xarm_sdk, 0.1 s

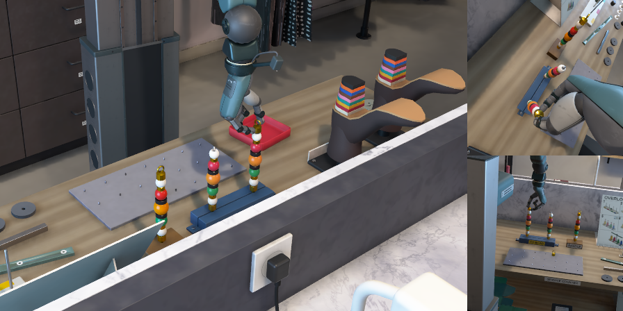R 631 -31 200, 0 60 -80, 1 -80 -60, 5, tips 14 32 124, 16 59 124, 7 45 63. Base. Camera 1837 -829 1048, -72 44 -54, 51 86 4
arm.set_servo_cartesian([631.0, -30.9, 199.9, -143.0, -0.3, 0.6])
arm.set_gripper_position(42)
arm.move_thumb(13.8, 32.1, 123.9)
arm.move_index(15.9, 58.5, 124.2)
arm.move_middle(6.9, 45.1, 62.7)
base.move(0.0, 0.0, 0.0)

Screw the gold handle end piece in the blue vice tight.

arm.set_servo_cartesian([628.8, -30.6, 199.9, -142.9, 0.2, -26.4])
arm.set_gripper_position(0)
arm.move_thumb(18.5, 48.0, 119.0)
arm.move_index(17.4, 49.0, 121.1)
arm.move_middle(6.8, 44.6, 63.1)
base.move(-0.1, 0.0, 0.0)
